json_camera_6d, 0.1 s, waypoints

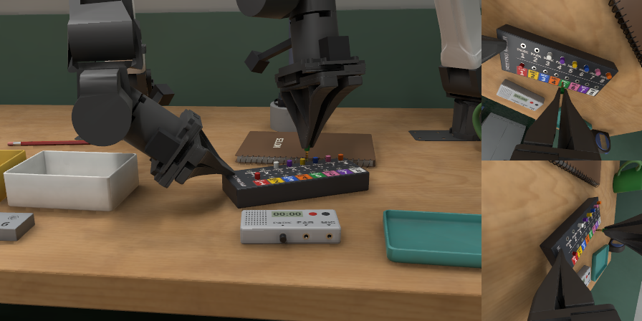R -17 11 722, 80 54 27, 59 -79 -18, 0. L 85 -27 718, 11 99 4, 91 -11 39, 5. Camera 263, -2 -95 -30
{"right": {"position": [-0.017, 0.011, 0.722], "rotation": [-0.119, -0.307, 0.944, 0.589, -0.787, -0.182], "gripper": 0.000}, "left": {"position": [0.085, -0.027, 0.718], "rotation": [-0.397, 0.008, 0.918, 0.912, -0.114, 0.395], "gripper": 0.005}}

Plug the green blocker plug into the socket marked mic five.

{"right": {"position": [-0.018, 0.011, 0.721], "rotation": [-0.120, -0.306, 0.944, 0.591, -0.786, -0.179], "gripper": 0.000}, "left": {"position": [0.089, -0.027, 0.719], "rotation": [-0.393, 0.008, 0.920, 0.914, -0.109, 0.391], "gripper": 0.000}}
